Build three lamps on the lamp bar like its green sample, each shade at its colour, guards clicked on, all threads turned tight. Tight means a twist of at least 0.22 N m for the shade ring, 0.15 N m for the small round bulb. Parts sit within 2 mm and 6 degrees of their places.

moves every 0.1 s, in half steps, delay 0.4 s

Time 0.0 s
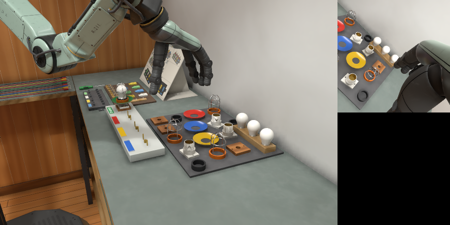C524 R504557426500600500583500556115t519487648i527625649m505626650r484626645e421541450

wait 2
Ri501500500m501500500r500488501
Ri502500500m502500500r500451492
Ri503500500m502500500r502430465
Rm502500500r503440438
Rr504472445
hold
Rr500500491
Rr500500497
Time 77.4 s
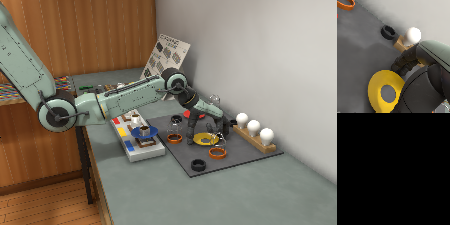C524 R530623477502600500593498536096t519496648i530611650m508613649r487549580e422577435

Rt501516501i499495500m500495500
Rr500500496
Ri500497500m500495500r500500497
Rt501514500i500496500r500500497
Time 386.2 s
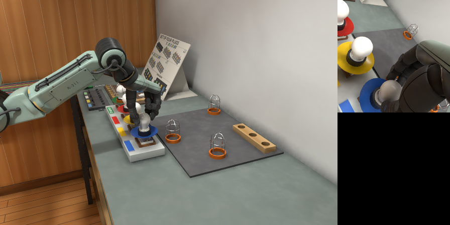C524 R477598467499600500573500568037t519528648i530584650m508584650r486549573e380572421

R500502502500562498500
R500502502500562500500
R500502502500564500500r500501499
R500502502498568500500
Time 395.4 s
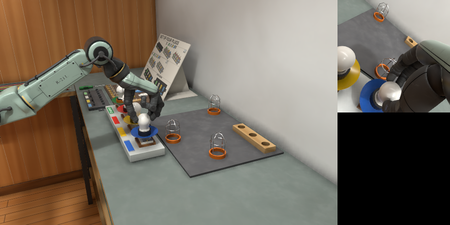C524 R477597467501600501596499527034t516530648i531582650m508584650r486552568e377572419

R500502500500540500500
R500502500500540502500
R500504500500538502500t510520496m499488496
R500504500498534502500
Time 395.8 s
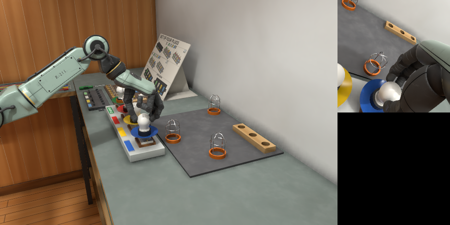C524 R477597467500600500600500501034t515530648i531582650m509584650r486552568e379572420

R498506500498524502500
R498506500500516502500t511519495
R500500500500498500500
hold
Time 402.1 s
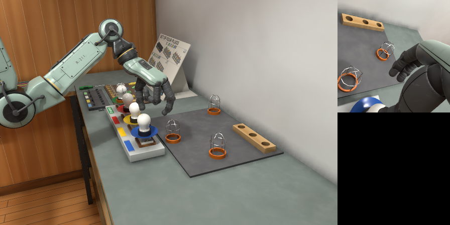C524 R495588463499600500595501469066t519514649i531598650m508599650r487548579e397571431

R614514471500472498500
R602530476500476498500
R581546481500480496500
R547550489500488496500
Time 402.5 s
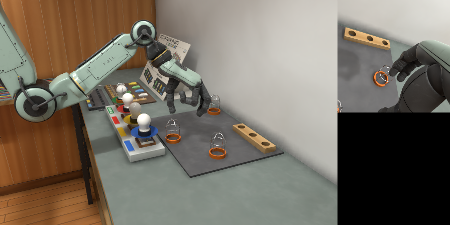C524 R518589458498600500599502489066t519514649i531599650m508599650r487548579e414567432

R518542495
R506524500
R500510500
hold
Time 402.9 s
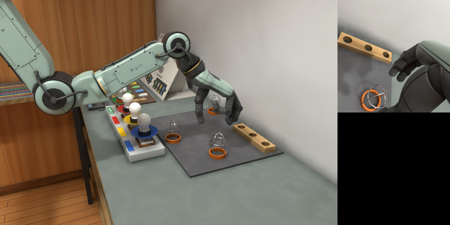C524 R536599453498600500600502504066t519514649i531599650m508599650r487548579e425563431

hold
R500514502
R500528504
R500538502500498500500
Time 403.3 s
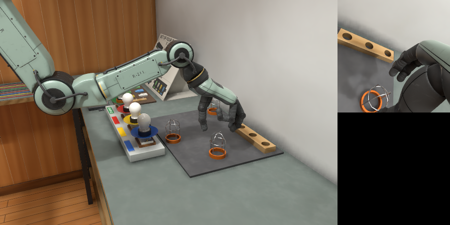C524 R536601453499600500600501504066t519514649i531599650m508599650r487548579e425563431

R500540500
R500538500
R500530500t500502500i500498500m500498500
R500520500t500506500i500495500m500495500
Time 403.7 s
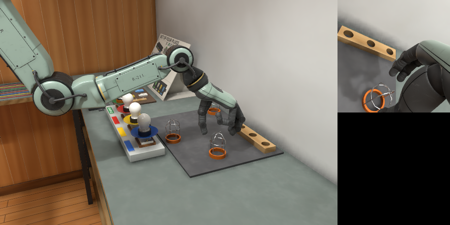C524 R536606454499600500600501504066t519514649i531599650m508599650r487548579e424563431

R498514500t500509500i500491500m500491500
Rt500511500i500490500m500489500
Rt500501500i500499500m500499500
Rt500504499i500499500m500499499r500500499
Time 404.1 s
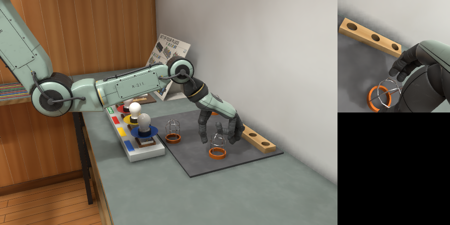C524 R536613454499600500600501505060t519517649i531595650m508596650r487548579e423564430

Rt501510498i499497499m500497498r500500496
Rt501512498i499495499m500494498
Ri499495499r500500496
Rt500511498i500493499m500493499r500500497
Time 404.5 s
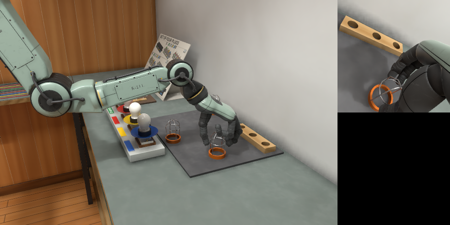C524 R536613453500600500600500505051t519521649i531591650m508592650r487548579e423564430

Rr500500497
R500498500r500501497
R498488500
R492476501500502500500r500501497
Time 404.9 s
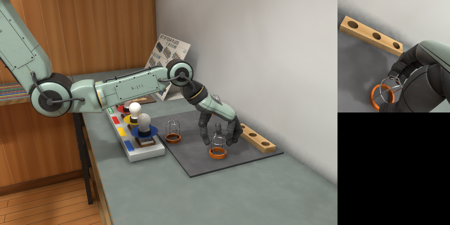C524 R536613453500600500600500505048t520523648i530590649m508590649r487549574e423564430

R474464506500506500500t501510499i499493499m500495499r500501497
R453456511500510500500r500501497
R427446517500516500500r500501498
R408440522500522500500t501510498i499492499r500502499
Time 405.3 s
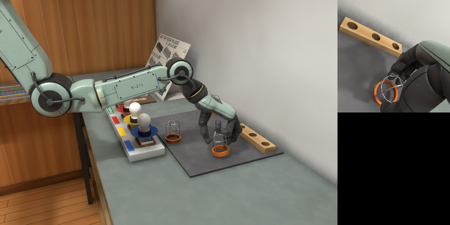C524 R536611454500600500600500504041t519527648i531588649m508586649r487550571e422564430

R400438524500524502500
R398438524500524502500
R398438524500526502500
R398438524500526504500t502511498
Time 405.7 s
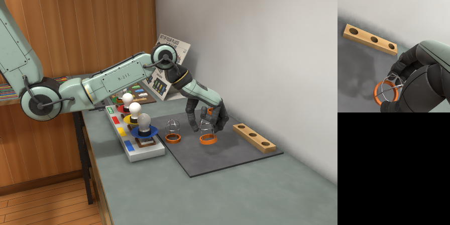C524 R521599457501600500600499492040t519527648i530587649m509585649r487551568e411568431

R398440526500524504500
R398450526500522504500
R411474520500518504500
R429498515500512504500
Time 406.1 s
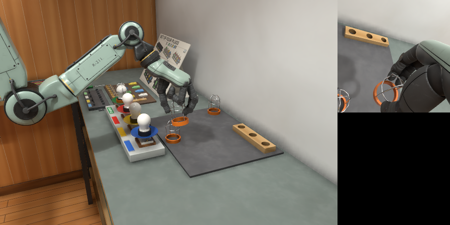C524 R499585462502600500596498473040t519527648i530587649m509585649r487552568e401570431

R457522509500506504500
R480532505
R494524502
hold
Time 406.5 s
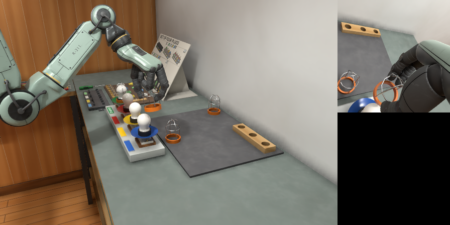C524 R480579467502600500592499460040t519527648i530587649m509585649r487552568e394571431

R500502500500500502500
hold
hold
R498498498508500506500
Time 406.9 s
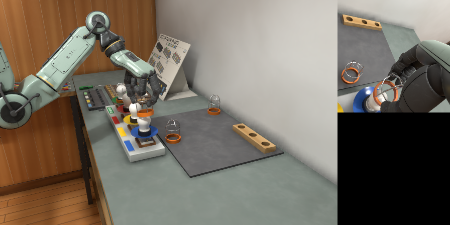C524 R477583468500600500591500460040t519527648i530587649m509585649r487552568e391571429

R498500496515502511500
R500500494519502513500
R500500496517502511500
R500504498512502507500
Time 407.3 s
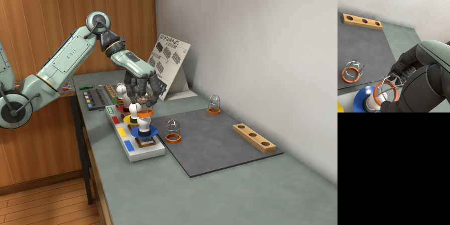C524 R477583468498600502591503460040t519527648i530587649m509585649r487552568e392571429

R498508500
R498510500
R500510500
R500510500
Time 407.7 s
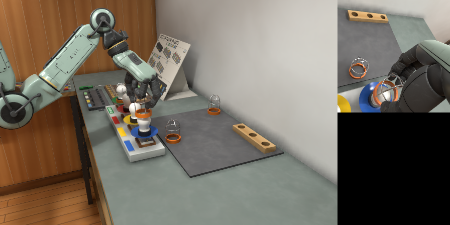C524 R476584467490598515590515459040t519527648i530587649m509585649r487552568e393571429

R500510500
R500510500
R500510500
R500512500
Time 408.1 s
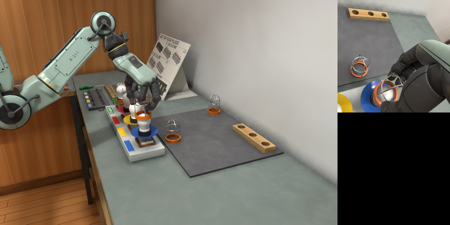C524 R476586467490598515590515459040t519527648i530587649m509585649r487552568e392571428

R500510500
R500510500
R500510500t503511498i500493499m499496499
R500510500
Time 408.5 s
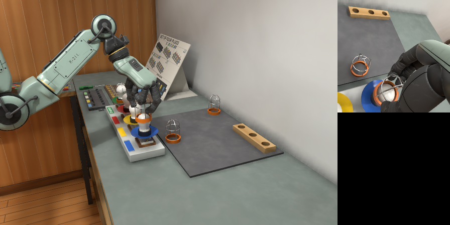C524 R476589467490598515590515459040t519527648i530587649m509585649r487552568e391572427

R500510500
R500510500
R500510500
R500510500
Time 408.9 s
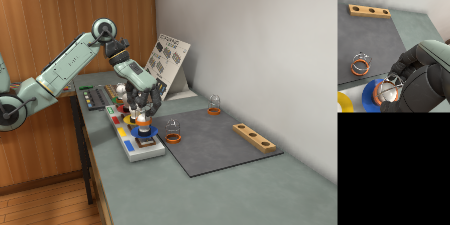C524 R476591467490598515590515459040t520527648i531587649m508584649r487552568e390572426

R498512500t500511498m500497500
R498512500
R498512502
R498512502
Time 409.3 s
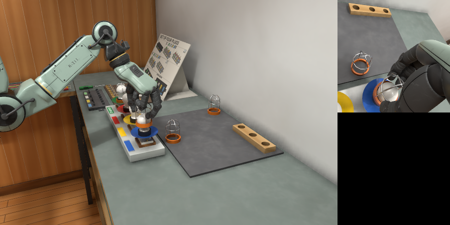C524 R476593467490598515590515459040t520527648i531587649m508584648r487552568e389572426

R498512502
R498514502
R498514502
R498514502
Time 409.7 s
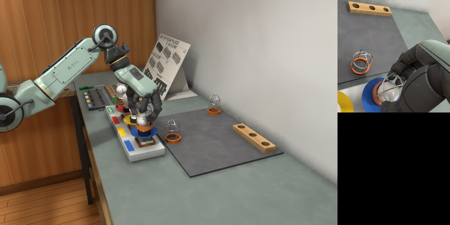C524 R477595467491598515590515459040t519527648i531587649m508586649r487552568e388572425

R498498502500500500500
Rt502509499m499494499
hold
hold
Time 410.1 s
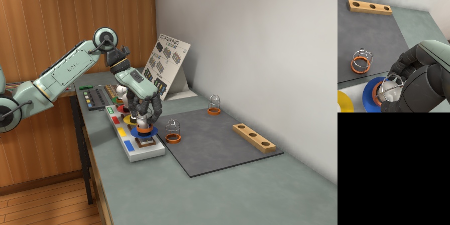C524 R477597467491598515590515459039t519528648i531587649m508586649r487552568e387572425

hold
hold
R498494502t502509499i499495500m500496499
R498490502t502507499i500496500
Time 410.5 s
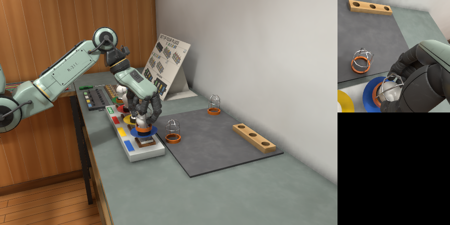C524 R476596467491599514590514459039t519527648i531586649m508585649r487552568e387572425

R500488500t501506499m500497499
R500488500t501505499i500497499m500498499
Rt500503499r500499500
Ri499498500m500499500r500499502
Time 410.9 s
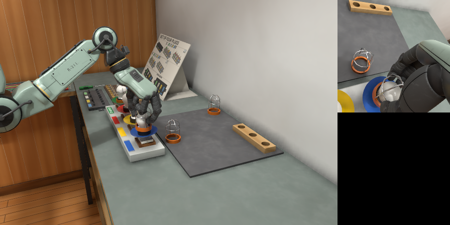C524 R476595467491599514590514459040t520527649i531587650m508585650r487552568e387572425

Rt500505500i499497500
Rt500508499i499495499m500497499
Rt501510499i500493499m500495499r500500499
R502500496496498498500t501508498i500495499m500496498
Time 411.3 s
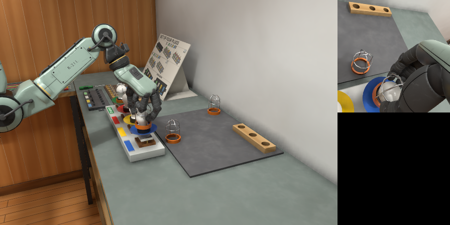C524 R476594467491599515590514459041t520526648i531587650m508585649r487551569e388572425

R502500494493498492500t501506499i500496500m500497499
R503500492491498489500t501503499i500497499m500499499
R502502494495498492500
R502508496t500503500
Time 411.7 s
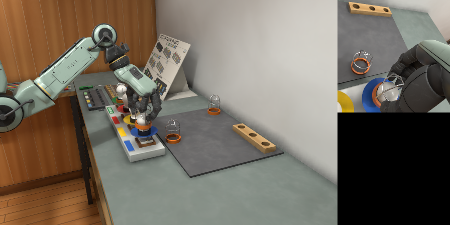C524 R477594467492599513591512459039t519528648i531586650m508584649r487551568e388572425

R502512498t500506500i499497500m500499500
R500512500498500500500t500509499i499495500m500497500
R500510500t500507499i499497500
R500510500t500506499i500497500
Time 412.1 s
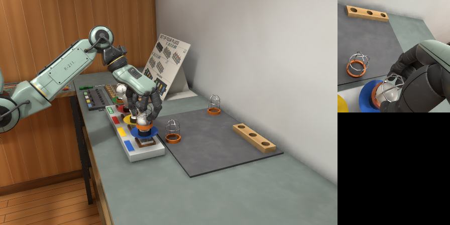C524 R477595466497600509591507460038t520527648i531585649m508584648r487551568e386572424

R502514500t500501500i500499500m500500501r500501499
R502516498t500498500i500501500m500502501r500499503
R502516498r500498506
R502514500r500498507
